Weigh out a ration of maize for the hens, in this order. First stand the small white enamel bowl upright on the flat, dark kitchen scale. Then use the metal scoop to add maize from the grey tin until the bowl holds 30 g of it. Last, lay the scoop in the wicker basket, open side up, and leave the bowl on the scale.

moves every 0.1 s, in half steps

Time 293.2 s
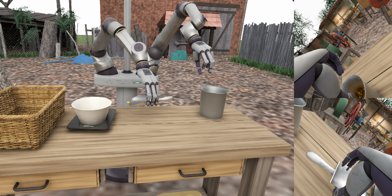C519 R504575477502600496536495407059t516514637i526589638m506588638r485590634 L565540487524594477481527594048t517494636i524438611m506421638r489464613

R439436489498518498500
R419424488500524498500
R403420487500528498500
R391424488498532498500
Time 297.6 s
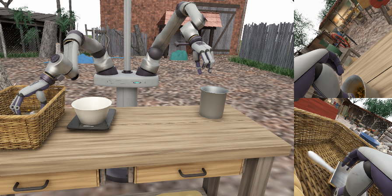C519 R381584443497598480418486444059t516514637i526589638m506588638r485590633 L565540487524594477481527594048t517494636i524438611m505421638r489464613

hold
hold
hold
hold
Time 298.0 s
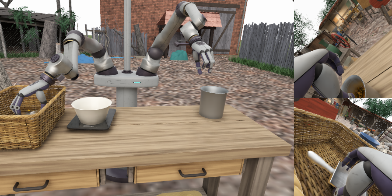C519 R381584443497598480418486444059t516514637i526589638m505588638r485590633 L565540487524594477481527594048t517494636i524438611m506421638r489464613

hold
hold
hold
hold
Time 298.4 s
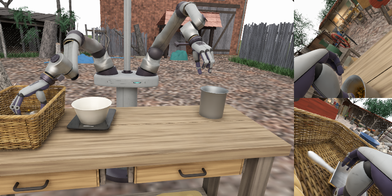C519 R381584443497598480418486444059t516514637i526589638m506588638r485590633 L565540487524594477481527594048t517494636i524438611m506421638r489464613

Rt500523497i500486499r499497500
hold
hold
hold
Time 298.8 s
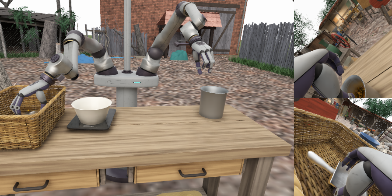C519 R381584443497598480418486444059t516514637i526589638m505588638r485590634 L565540487524594477481527594048t517494636i524438611m505421638r489464613

hold
hold
hold
hold
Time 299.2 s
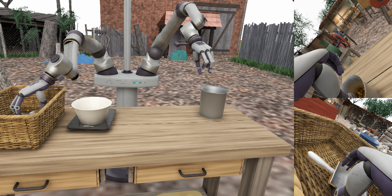C519 R381584443497598480418486444059t516514637i526589638m506588638r485590634 L565540487524594477481527594048t517494636i524438611m506421638r489464613

hold
hold
hold
R500504498504500502500
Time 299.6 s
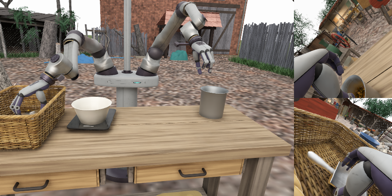C519 R381584443497598480418486444059t516514637i526589638m505588638r485590634 L565540487524594477481527594048t517494636i524438611m506421638r489464613

R500508498506500504500
R502510498506500506500
R502508498506500506500t502522497i500486498m500494498r499496500
hold
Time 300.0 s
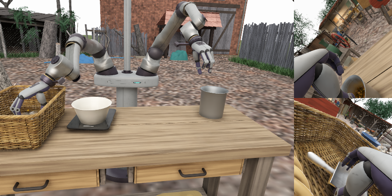C519 R381586443494599485419487443059t516514637i526589638m506588638r485590634 L565540487524594477481527594048t517494636i524438611m505421638r489464613

hold
hold
Rt502523497i500486499r499496500
hold
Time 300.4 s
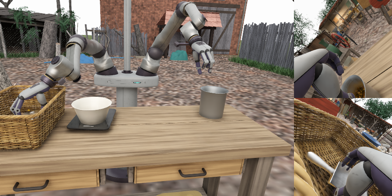C519 R381586443494599485419487443058t516514637i526589638m505588637r485590634 L565540487524594477481527594048t517494636i524438611m506421638r489464613

hold
Rt502524497i500485499r499496500
R500500500t501518498i500489499m500496499r499497500
Rt500506500i500496500m500499500r500499500
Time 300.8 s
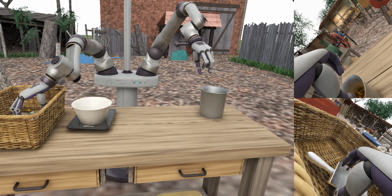C519 R381586443494599485419487443059t516514637i526589638m506588637r485590634 L565540487524594477481527594048t517494636i524438611m505421638r489464613

Rt500499500i500501500m500501500r500501500
Rt500499500i500501500m500501500r500502500
Rt500499500i500502500m500502500r500502500
Rt500499500i500502500m500503500r500503500
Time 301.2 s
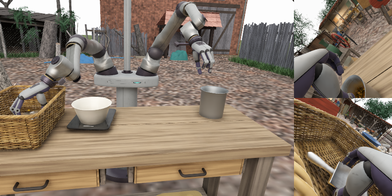C519 R381586443494599485419487443063t516511637i526591638m506589637r485591634 L565540487524594477481527594048t517494636i524438611m505421638r489464613

Rt500495500i501505500m500506500r500505500
Rt500488500i501511500m500511500r499510500
Rt500486500i501513500m500514500r499513500
hold
